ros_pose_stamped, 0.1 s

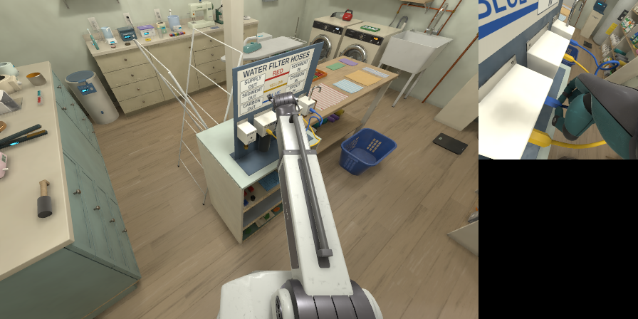R 735 -26 1098, 13 29 -95, 48 -85 -19, 0, tips 14 39 105, 19 59 103, 7 32 71, -8 29 65, -17 31 56. Base. Head 0 49. Camera 31 169 1682, 66 0 -75, 0 -100 0
pose: {position: {x: 0.7349, y: -0.0262, z: 1.0984}, orientation: {x: -0.958, y: -0.238, z: -0.101, w: 0.127}}
gripper: {position: 0.0000}
thumb: {thumb_x: 0.0142, thumb_y: 0.0392, thumb_z: 0.1050}
index: {index_x: 0.0188, index_y: 0.0593, index_z: 0.1032}
middle: {middle_x: 0.0066, middle_y: 0.0324, middle_z: 0.0708}
ring: {ring_x: -0.0082, ring_y: 0.0286, ring_z: 0.0646}
little: {little_x: -0.0173, little_y: 0.0311, little_z: 0.0564}
base: {forward: 0.0000, left: 0.0000, turn_left: 0.000}
head: {pan: 0.000, tilt: 0.849}

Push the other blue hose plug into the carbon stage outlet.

pose: {position: {x: 0.7343, y: -0.0234, z: 1.1015}, orientation: {x: -0.953, y: -0.251, z: -0.105, w: 0.131}}
thumb: {thumb_x: 0.0210, thumb_y: 0.0626, thumb_z: 0.0838}
index: {index_x: 0.0243, index_y: 0.0375, index_z: 0.0855}
middle: {middle_x: 0.0066, middle_y: 0.0325, middle_z: 0.0709}
ring: {ring_x: -0.0083, ring_y: 0.0286, ring_z: 0.0633}
little: {little_x: -0.0165, little_y: 0.0311, little_z: 0.0576}
base: {forward: -0.0001, left: -0.0001, turn_left: -0.001}
head: {pan: 0.000, tilt: 0.847}
